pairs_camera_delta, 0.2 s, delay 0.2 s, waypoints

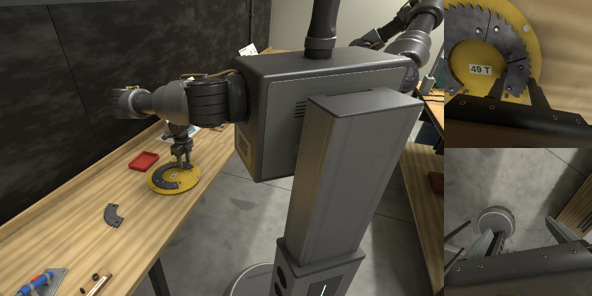R 547 -143 1085, 3 84 54, 97 -16 20, 110. L -182 73 1154, 2 84 54, 53 -47 71, 45. Base. Camera 712, -3 -84 -54

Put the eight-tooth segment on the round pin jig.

L: position x=+0 y=+3 z=+2 rotation rx=+0.6 ry=+0.1 rz=-0.2 grip=+12 | base forward=+0 left=+0 turn_left=+0.0
